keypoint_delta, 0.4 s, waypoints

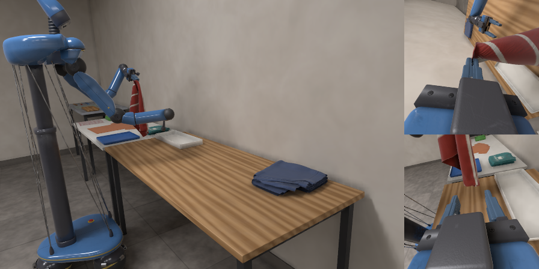R -353 369 2002, -54 26 80, 83 0 56, 55. L -508 99 2224, 61 40 -68, -26 91 31, 2. Base. Camera 628, -1 24 97, 100 5 0

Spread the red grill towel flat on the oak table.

R497515512505501498476501486 L499501502501487493495495495 B500500500
